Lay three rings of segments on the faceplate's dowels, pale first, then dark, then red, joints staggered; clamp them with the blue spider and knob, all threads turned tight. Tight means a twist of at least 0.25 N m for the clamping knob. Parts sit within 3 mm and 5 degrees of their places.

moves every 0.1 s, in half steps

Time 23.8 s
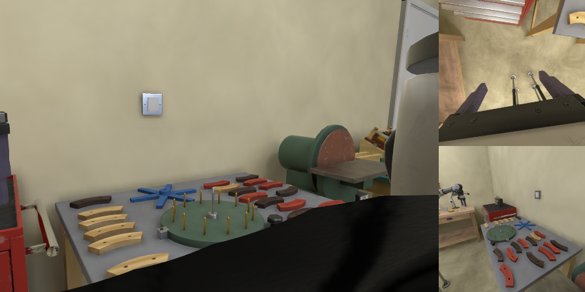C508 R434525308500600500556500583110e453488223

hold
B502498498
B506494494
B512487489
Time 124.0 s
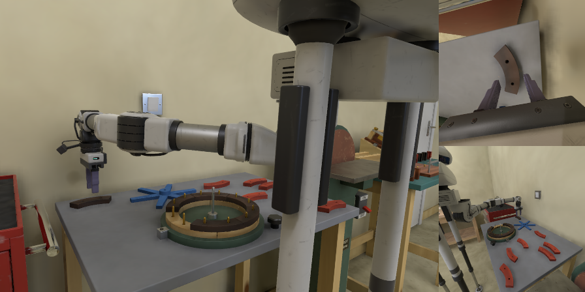C508 R395574482500600500439500579050e453516414

hold
hold
R496512499500502500500
R493526496
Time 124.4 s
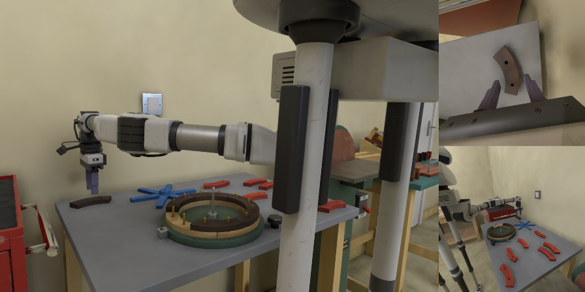C508 R394575482500600500439500580050e453517414

R494538494
R497540497
R499534499
R500526500500502500500
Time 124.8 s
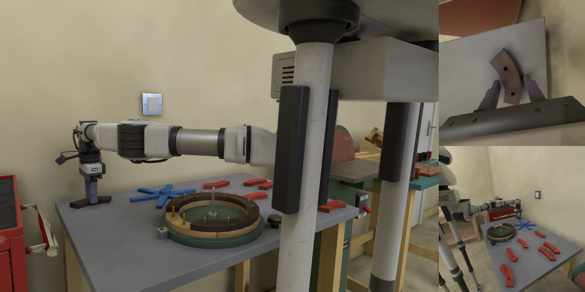C508 R394583482500600500440500580050e453521414

R500514500
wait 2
R500498500500500500460
R500500500500500500460
R500500500500500500460
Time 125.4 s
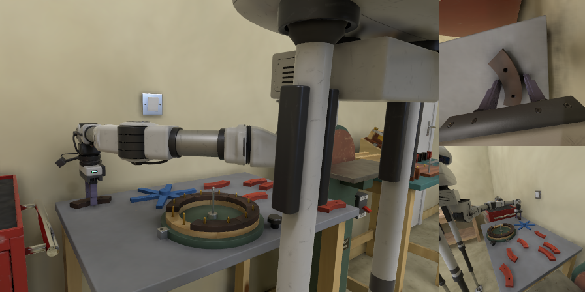C508 R394584482500600500440500580050e453522414

hold
R500500500500500500460
R500500500500500500490
R500498500500500500490
R501488499500498500490
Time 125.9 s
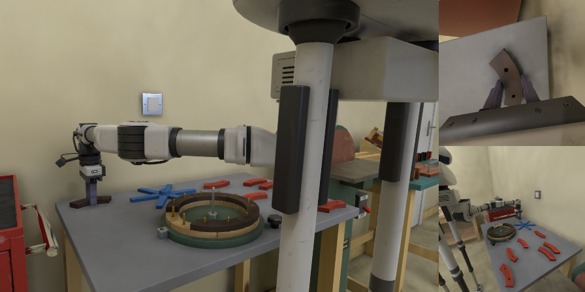C508 R394584482500600500440500580037e453522414

R507472496500496500500
R520446486500488500500
R539426474500478500500
R561422460500466500500
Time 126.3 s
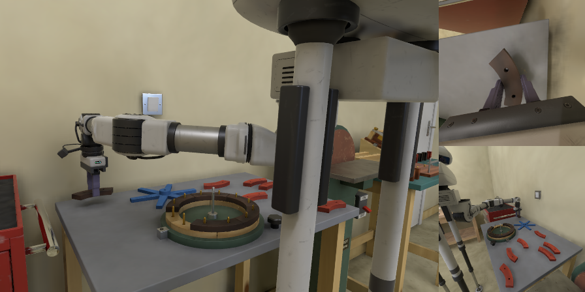C508 R397576480500600500435500576037e452516407

R581436449499456499500
R594460439500446497500e506482391
R603482433500442497500
R607494432500440497500
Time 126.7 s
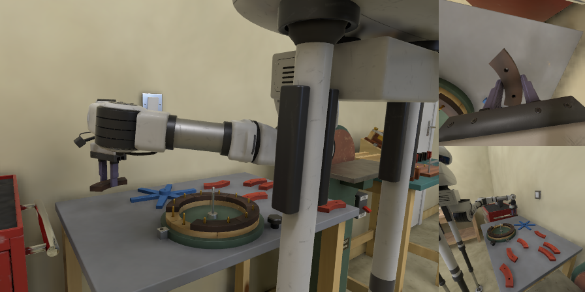C508 R417565467499600500411499546037e453511384

R608498434499440499500
R607500432500440500500
R607500432501440499500
R607500432500440497500
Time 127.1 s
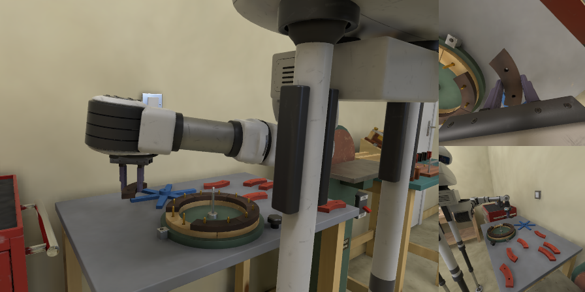C508 R439564452499600500400499504037e459508364

R607500432500440497500
R606500433500442497500
R603500436500444497500
R590500443499450499500
